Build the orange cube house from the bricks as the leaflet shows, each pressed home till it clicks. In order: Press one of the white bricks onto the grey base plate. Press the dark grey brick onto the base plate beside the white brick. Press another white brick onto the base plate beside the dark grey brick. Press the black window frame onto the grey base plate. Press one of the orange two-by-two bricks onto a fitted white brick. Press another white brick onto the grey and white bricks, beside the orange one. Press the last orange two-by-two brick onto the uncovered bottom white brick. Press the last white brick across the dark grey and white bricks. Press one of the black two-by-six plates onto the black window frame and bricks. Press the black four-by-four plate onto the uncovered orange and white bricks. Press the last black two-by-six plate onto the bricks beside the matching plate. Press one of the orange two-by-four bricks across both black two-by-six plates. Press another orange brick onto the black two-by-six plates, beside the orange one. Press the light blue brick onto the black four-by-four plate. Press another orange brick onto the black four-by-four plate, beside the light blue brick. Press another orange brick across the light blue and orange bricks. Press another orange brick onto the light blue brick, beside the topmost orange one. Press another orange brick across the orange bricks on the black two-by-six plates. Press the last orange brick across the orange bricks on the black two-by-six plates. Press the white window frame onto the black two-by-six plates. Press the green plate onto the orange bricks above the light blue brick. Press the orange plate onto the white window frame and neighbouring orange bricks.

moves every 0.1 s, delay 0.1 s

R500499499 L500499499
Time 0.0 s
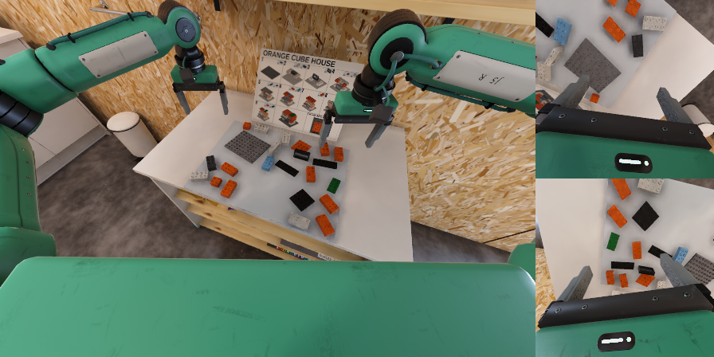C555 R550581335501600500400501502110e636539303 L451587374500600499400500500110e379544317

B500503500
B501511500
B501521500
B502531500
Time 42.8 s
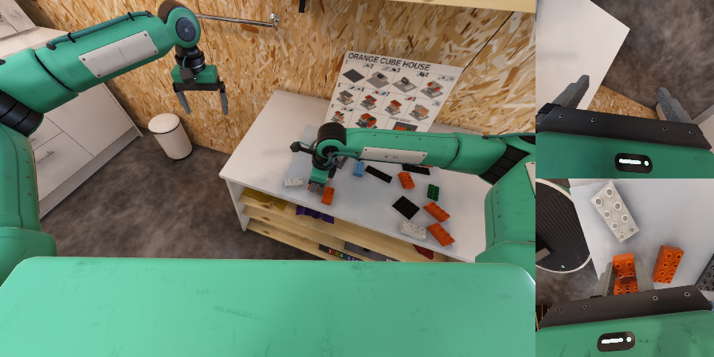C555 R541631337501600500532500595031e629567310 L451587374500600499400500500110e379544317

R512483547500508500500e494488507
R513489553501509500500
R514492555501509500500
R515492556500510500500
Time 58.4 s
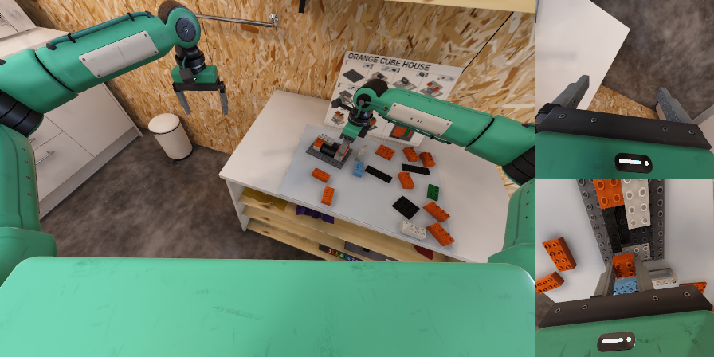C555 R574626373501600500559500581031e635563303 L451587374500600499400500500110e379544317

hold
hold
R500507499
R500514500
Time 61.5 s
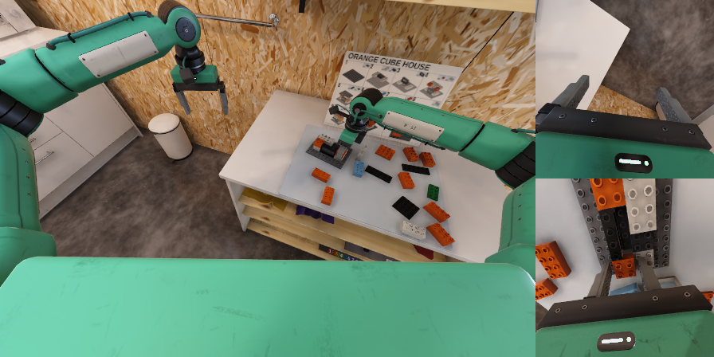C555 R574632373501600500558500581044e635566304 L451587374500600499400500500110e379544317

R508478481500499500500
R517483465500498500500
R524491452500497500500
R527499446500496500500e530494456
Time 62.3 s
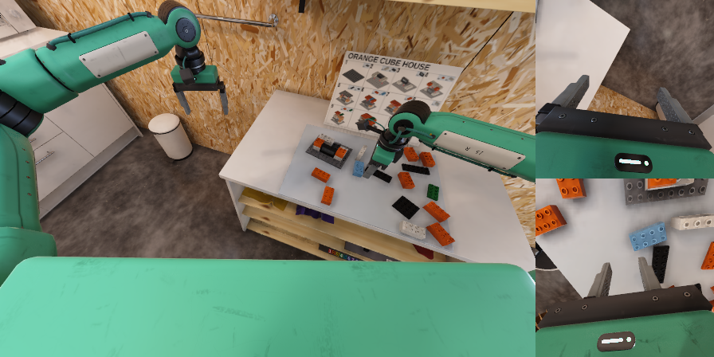C555 R591625339501600501551499586047e657559269 L451587374500600499400500500110e379544317

R527502444499496500500
R527503444499497500500
R527506445499497500500
R525508449500496500500
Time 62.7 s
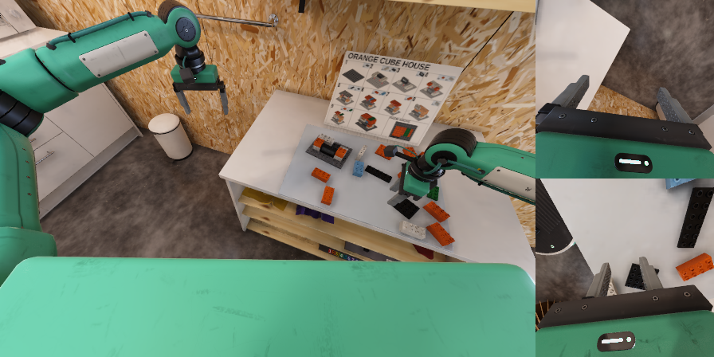C555 R603626314500600500547500588047e662555240 L451586374500600499400500500110e379544318

R518510460
R511510474499498499500
R505506488
R502502496500500500500
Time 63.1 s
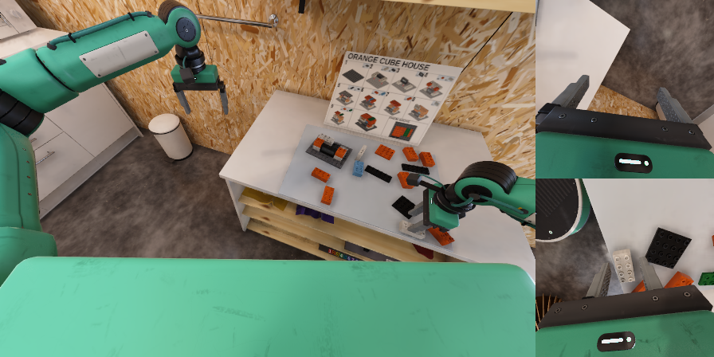C555 R611631299501600499543500590047e662551227 L451586375500600499400500500110e379544318

hold
hold
hold
hold
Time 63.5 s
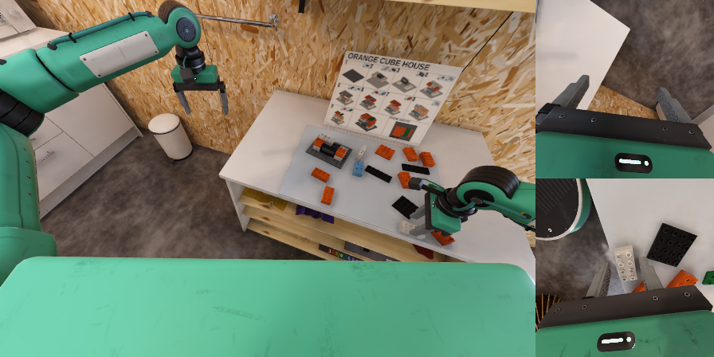C555 R611631299501600500543500590047e662550226 L451587375500600499400500500110e379544318

R499499500
R498499500
hold
hold
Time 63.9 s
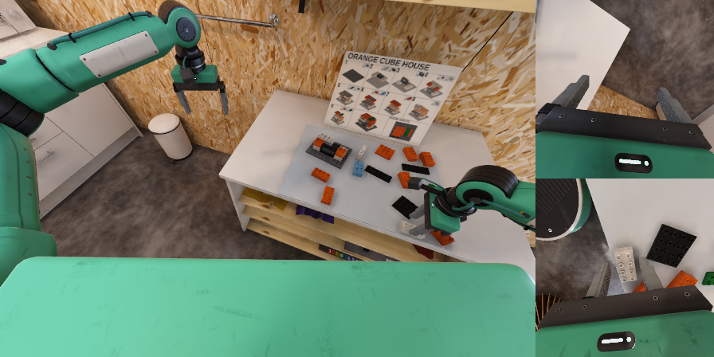C555 R611631299501600500543500590047e662550226 L451587375500600499400500500110e379544318

hold
R500511499
R500521499
R500516500
R499507500
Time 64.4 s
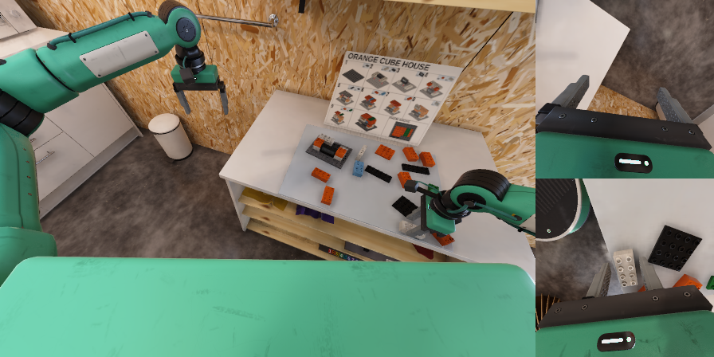C555 R611637299501600499543500590047e662551228 L451587375500600499400500500110e379544318

hold
hold
R500499499500500500460
R500499499500500500460
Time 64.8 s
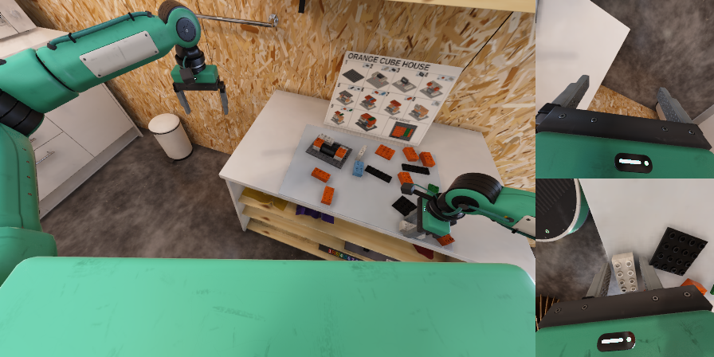C555 R611638299501600500543500590047e662551229 L451587375500600499400500500110e379544318

R499499499500500500460
R499499499
hold
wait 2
R499487499
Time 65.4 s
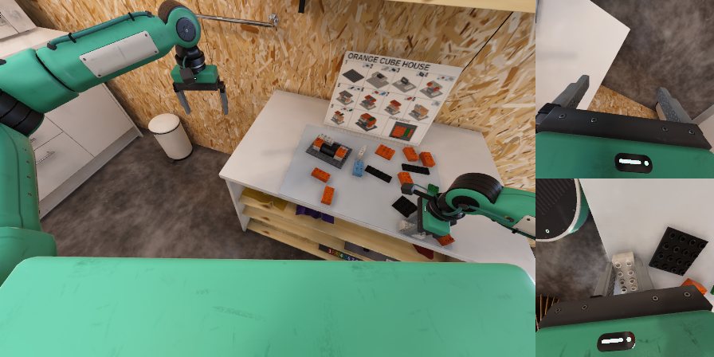C555 R611638299501600499543500590031e662551229 L451587375500600499400500500110e379544318

R498475502
R492473516
R485477532500502499500
R480485545500503499500
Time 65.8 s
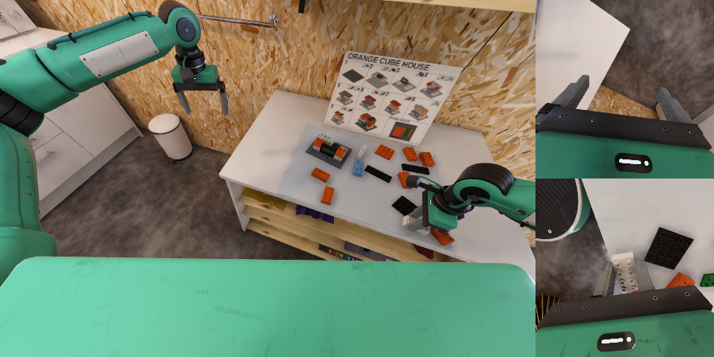C555 R609629305501600500544500590031e663553235 L451586375500600499400500500110e379544318

R477493551500503500500e497514564
R475495552500503500500
R475494553501503500500
R475495552501503500500
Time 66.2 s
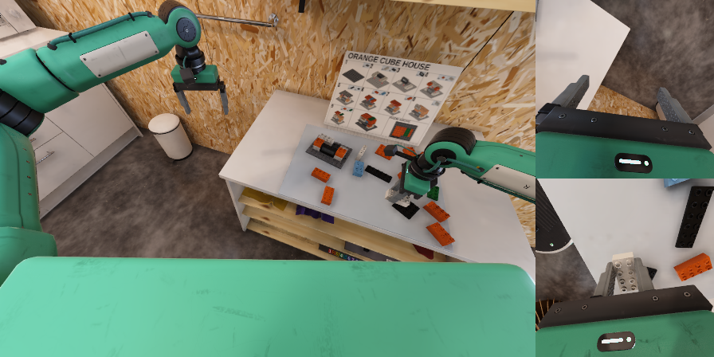C555 R599625327501600499548500588031e659558262 L451587375500600499400500500110e379544318

R475495552501503500500
R476495553501503500500
R476494553501503500500e474502551
R476494553501503500500
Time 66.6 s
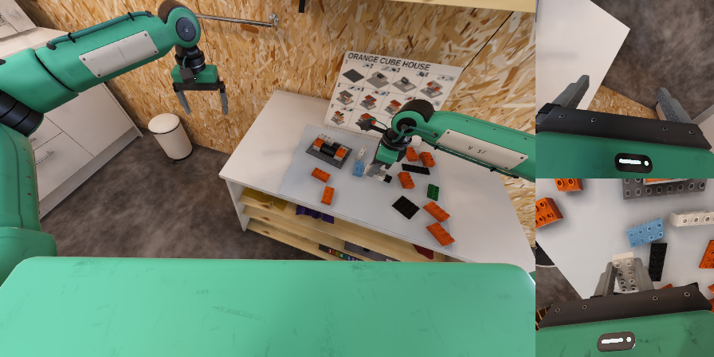C555 R588624351501600499552500585031e649561286 L451587374500600499400500500110e379544317

R476495553501504499500
R476499553501504499500
R477501551501503500500
R482505538
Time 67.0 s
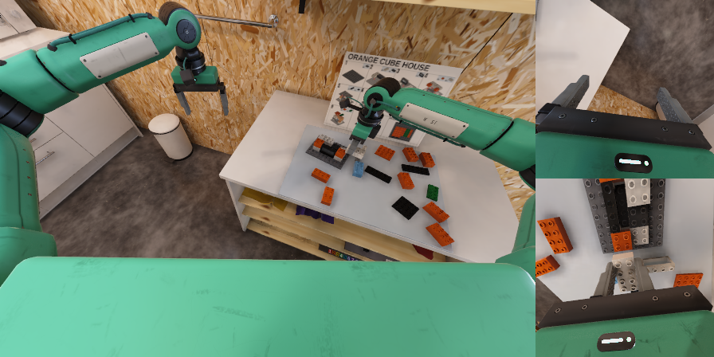C555 R577623375501600499557500582031e634563305 L451587374500600499400500500110e379544317

R489509524501501500500
R496507511
hold
hold
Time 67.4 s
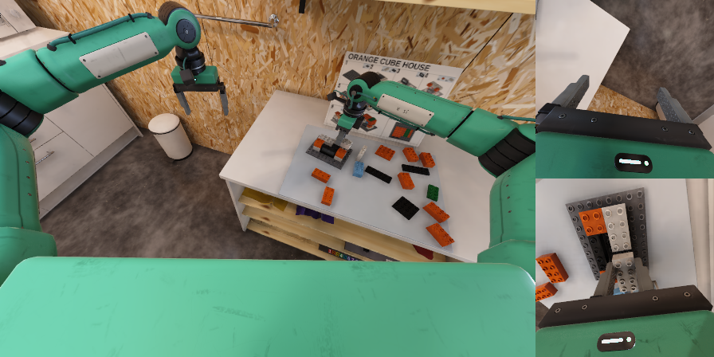C555 R573626384501600499558500581031e628565310 L451587374500600499400500500110e379544317

hold
hold
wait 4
R501506498
R500512498
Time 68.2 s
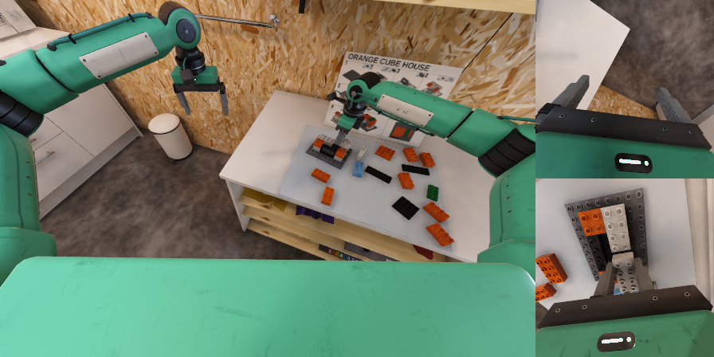C555 R573627384501600500558500581031e629565310 L451587374500600499400500500110e379544317

R498511499
R496507499
R497504498
hold
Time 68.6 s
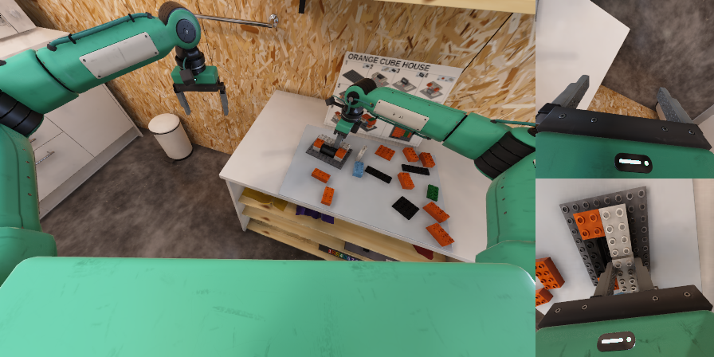C555 R572631384501600500558500581031e628567310 L451587374500600499400500500110e379544317

R500502499
R500505499
R501508498501500501500
R501512498
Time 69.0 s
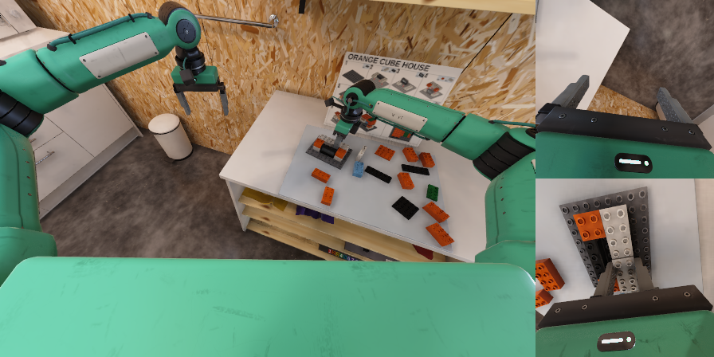C555 R572632385501600500558499581031e628567310 L451587374500600499400500500110e379544318

R501515498500500501500
R501515498
R501515498500500501500
hold
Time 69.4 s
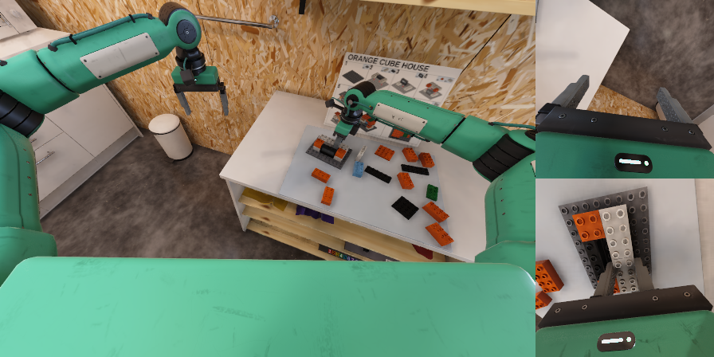C555 R573633385500600501558499581031e629568311 L451587375500600499400500500110e379544318

hold
R501508498e500500500
R501502498500500500510
R501500498
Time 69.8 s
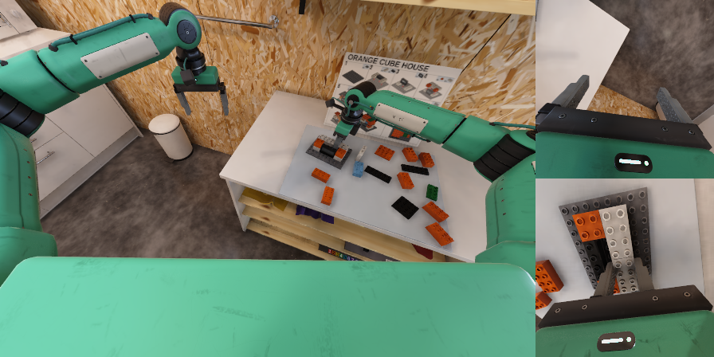C555 R573632385500600502558499581031e629567310 L451587375500600499400500500110e379544318

hold
hold
hold
hold
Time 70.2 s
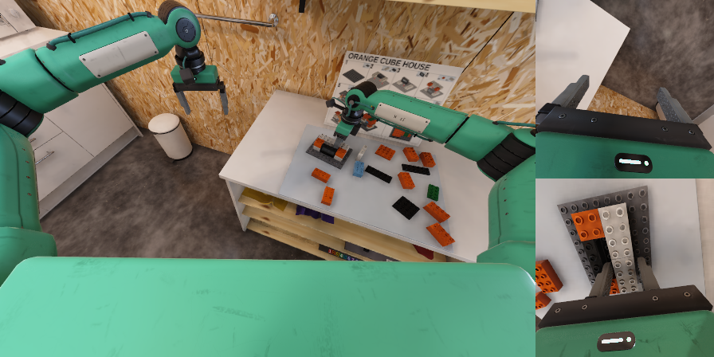C555 R573632384500600501558499581041e629567309 L451587374500600499400500500110e379544317

R500499500
hold
hold
R499488499
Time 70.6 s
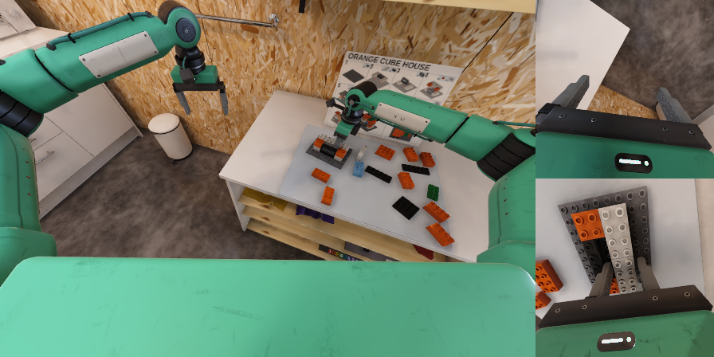C555 R573632384500600501558499581041e629567309 L451587374500600499400500500110e379544317

R501479497500498500500
R511480490500487500500
R521487482500475499520
R528493477500468499500
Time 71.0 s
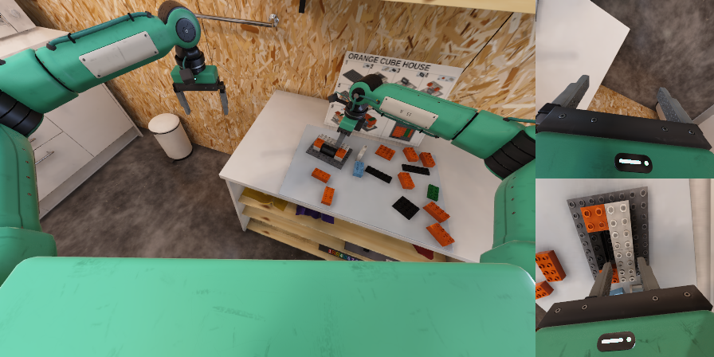C555 R576625381500600501546499589041e634563305 L451587374500600499400500500110e379544317

R530498475500465500539
R531500474499463500500
R531501474499463499520
R531502474500463499500
